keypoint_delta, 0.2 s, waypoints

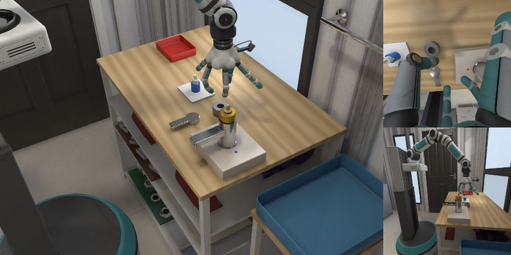R 69 776 1110, 0 100 0, -51 0 -86, 65, tips 0 -40 147, 113 -36 129, 24 33 146, -24 33 146, -112 -37 129. Base. Camera 937, -3 65 76, 100 4 0

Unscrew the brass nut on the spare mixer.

R502465451519501477481500522t500500500i500500500m500500500r500500500l500500500 B500500500
